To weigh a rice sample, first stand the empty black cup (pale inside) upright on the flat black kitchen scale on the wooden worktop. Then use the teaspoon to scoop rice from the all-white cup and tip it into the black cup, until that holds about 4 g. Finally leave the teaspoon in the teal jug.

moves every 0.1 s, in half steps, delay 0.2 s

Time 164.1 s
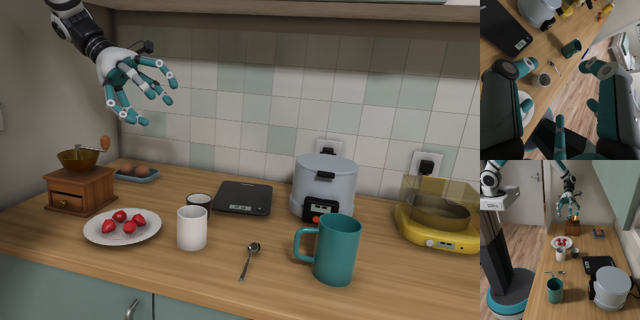C518 R453533436572564474466501406103t500435647i554482647m533546647r467546647l446482647e402420379

R529592537514530501500t500509500i497501500m498497500r502497500l503501500
R531590537517530503500t500509500
R531590537519530503500t500503499i492503498m495493498r505493498l508503498
R529588535518528501500t500511497i481506495m488484495r512484495l519506495
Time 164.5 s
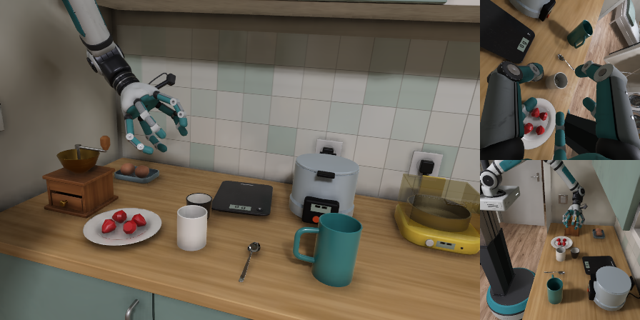C518 R459553444564568465445509417088t500446647i549484647m530541647r470541647l451484647e408440393

R527584534518526501500t500502500i498501500m499499500r501499500l502501500
R523568528516522501500i506498501m504505501r496505501l494498501
R518546519513516502500m507509502r493509502
R510524508508508501500
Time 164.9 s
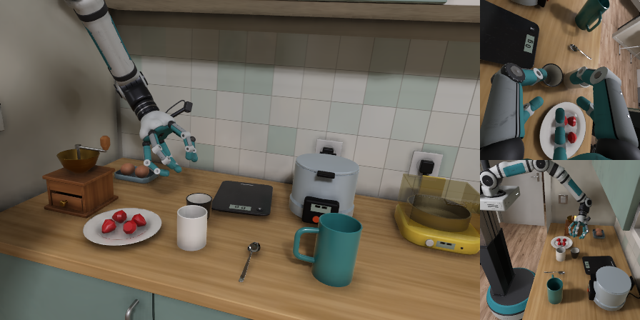C518 R464572452556573461429518432076t500451646i542486646m526536646r474536646l458486646e414460399

R504508501t500499500
hold
hold
hold
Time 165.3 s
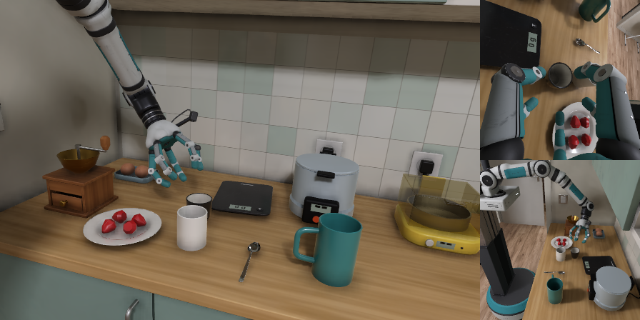C518 R465575453555574461426521435085t500449647i548485646m530540646r470540646l452485646e415463400

hold
R501498496
R503496493
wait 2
R502500498
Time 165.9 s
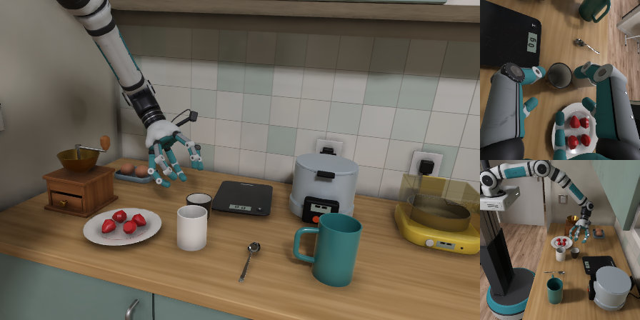C518 R465575453555574462427521435085t500449647i548484646m530540646r470540646l452485646e415463400

R507508495
R512520490
R521534484
R525544481
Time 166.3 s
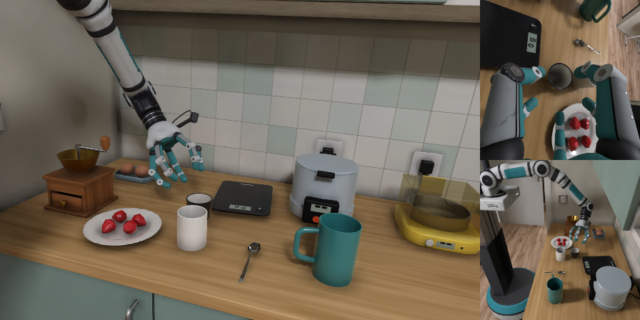C518 R467577452555574461427520435085t500449647i548484646m530540646r470540646l452484646e416464400

R527544481
R527542481
R523534484
R518528485
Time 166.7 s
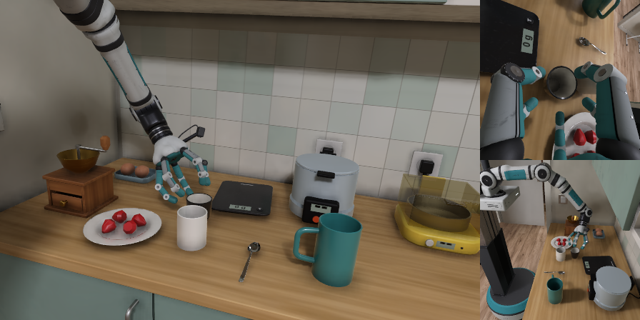C518 R472587449555574461426520435085t500449647i548484646m530540646r470540646l452484646e419471400

R514520489
R510514490
R507506495
hold
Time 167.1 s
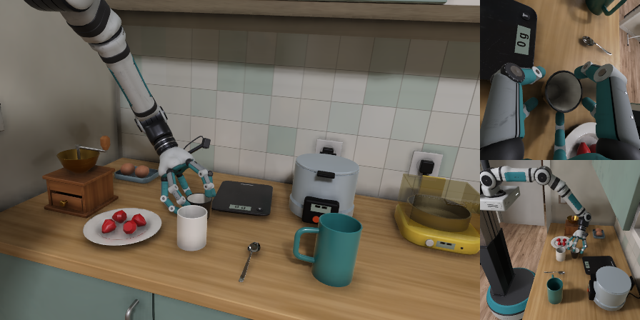C518 R475592447555574461427520435085t500449647i548484646m530540646r470540646l452484646e421474400

hold
hold
Rt500514500m496494502
hold
Rm496494502
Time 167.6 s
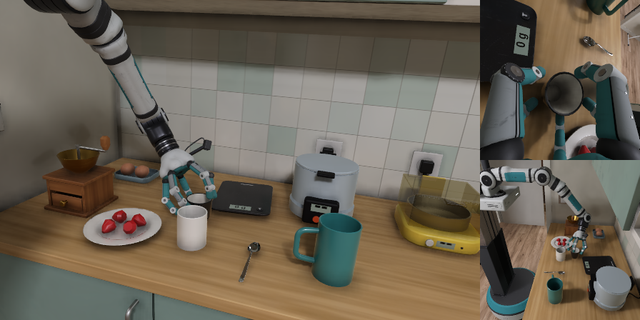C518 R475592446555574462427520435083t500452647i548484646m529540647r470540646l452484646e421474400

Rt500505499m494493500
Rt500505499m494492500
Rt500506498m494493500
Rt500508498m494492500
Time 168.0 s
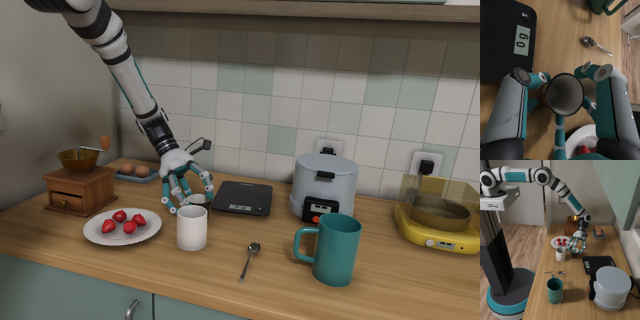C518 R475592446555574462427520435072t500462647i548484646m525535649r470540646l452484646e421474400

Rt500509498m493491499
Rt500510498
hold
hold
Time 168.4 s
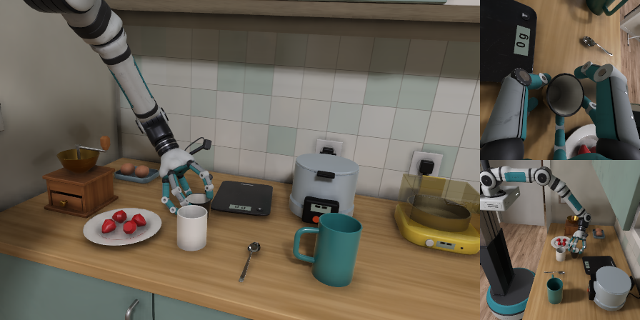C518 R475592447555574461427520435071t500464647i548484646m525536651r470540646l452484646e421474400

hold
R505490503502496500500
R512478512502492500500
R525462526500484500500
R536454540500474500500
R544458551500468500500
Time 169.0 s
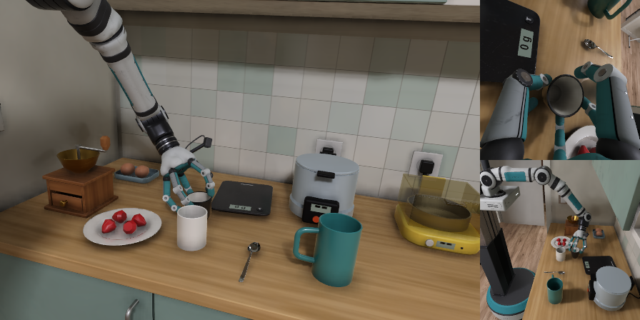C518 R477589449556574464430521432070t500465647i548484646m523537651r470540646l452485646e422472399

R547466555500466500500
R549476556502466500500
R549480556502466500500
R547486556502464500500
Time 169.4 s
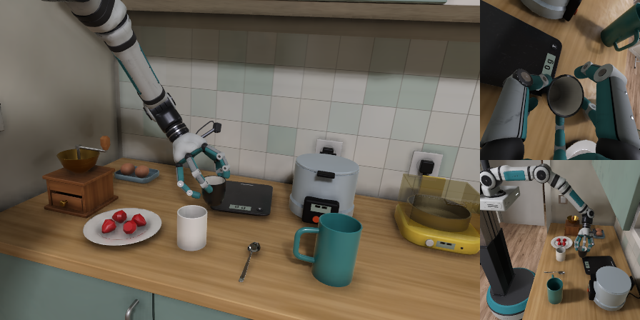C518 R487581461563574478447520417070t500465647i548484646m523538651r470540646l452484646e424470398

R547492556502464500500
R549500554502466498500
R546510553502466498500
R539520546500470500500
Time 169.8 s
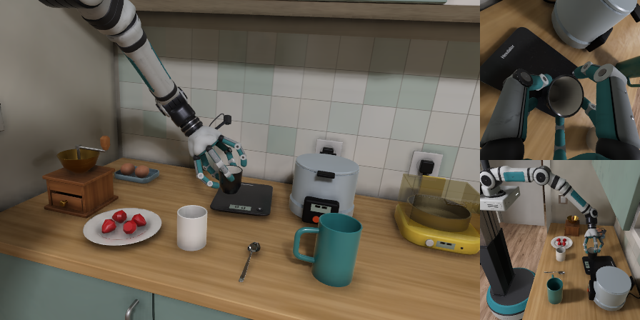C518 R497579474566575495470521407070t500465647i548484646m523538651r470540646l452484646e428475398

R533528535500478500500
R518528521502486500500
R507522507
R502512500502498500500
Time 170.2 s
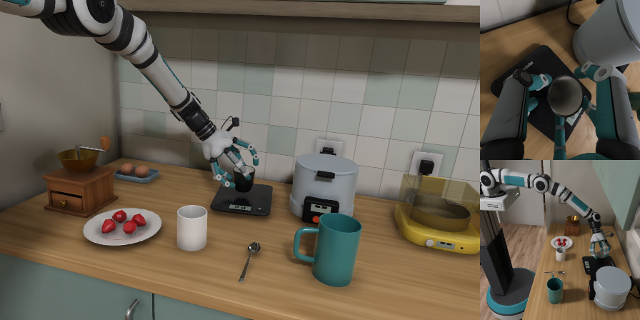C518 R505584484566574508489520403070t500465647i548484646m523538651r470540646l452484646e430488396

R499508496
hold
hold
hold
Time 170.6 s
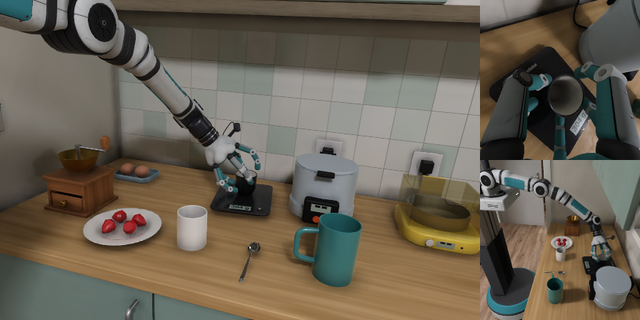C518 R506587485566574510490521403070t500465647i548484646m524537651r470540646l452484646e430490396

Rt500481500m506509500
Rm508511500
Rt500481499m508512500
Rt500489499m504505498
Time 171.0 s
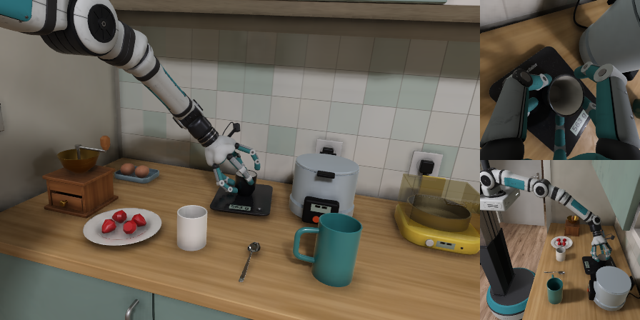C518 R506588485566574509490521403077t500457647i548484646m526539651r470540646l452484646e430491396

Rt500498500m501500498
Rt500502500m501499498
Rt500504500m500498498
Rm500498498
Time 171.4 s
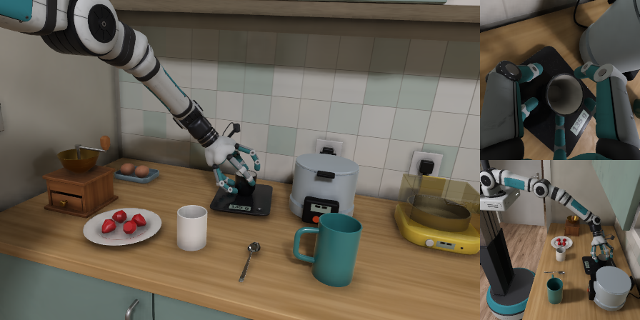C518 R506588485566574509490521403092t500444647i548484646m531546649r470540646l452484646e430490396

Rm499498498
hold
hold
hold
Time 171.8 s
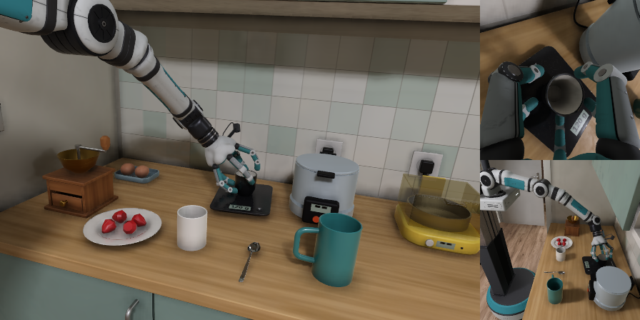C518 R506587485566574510490521403089t500447646i548484646m531543647r470540646l452484646e430490396

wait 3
R493488495
R487476494
R480462493
R474454493
R472442493
